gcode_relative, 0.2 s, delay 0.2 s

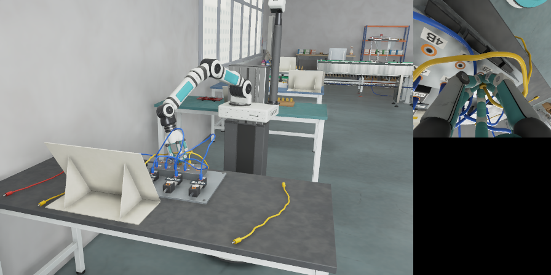R 736 -61 894, 2 32 -95, 9 94 32, 9, tips 0 -10 145, 11 -3 147, 8 10 146, -10 11 146, -12 -3 146. Base. Camera 2151 761 1499, -86 -41 -29, -43 90 1

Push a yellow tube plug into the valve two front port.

G91 G1 X-0.6 Y-0.6 Z-6.3 A0.0 B0.0 C0.0 S19.9
